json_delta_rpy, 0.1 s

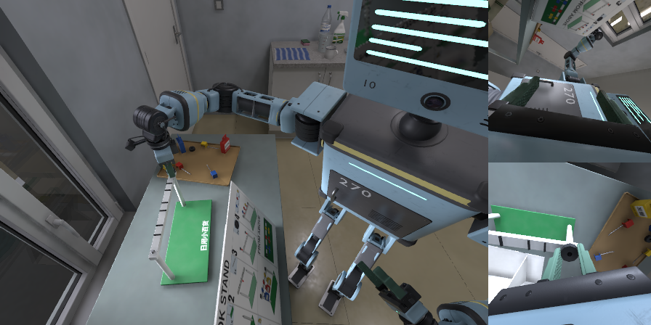R 413 -560 221, 0 -1 -100, -38 -93 0, 29. L 234 85 135, -12 -95 28, 42 21 89, 110. Base. Camera 614 -8 773, -51 -49 -71, -67 74 -3

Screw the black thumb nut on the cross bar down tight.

{"right": {"rotation": {"roll": 0.0, "pitch": -0.3, "yaw": -12.5}, "grip": 0.00}}
